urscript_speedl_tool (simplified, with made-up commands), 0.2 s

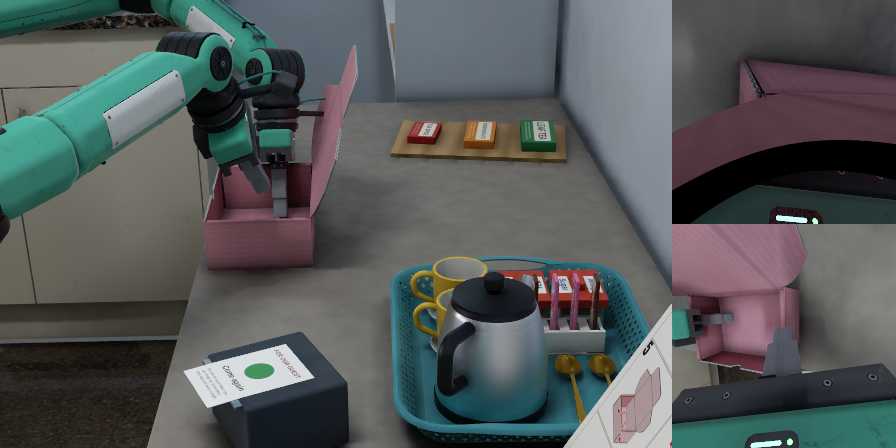R -115 517 1312, 30 88 38, 15 35 -93, 0. L -105 645 1515, 1 94 -34, 0 -34 -94, 0. Base. Camera 1460, -1 41 91, 100 3 0

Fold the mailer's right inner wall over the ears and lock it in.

right: speedl(in_tool([0.063, 0.059, -0.007, 0.43, -0.36, 0.18]), a=5)
right: rq_move(255)
left: speedl(in_tool([0.000, 0.001, 0.003, 0.01, -0.01, -0.04]), a=5)
left: rq_move(255)
set_base([0.000, 0.000, 0.00])
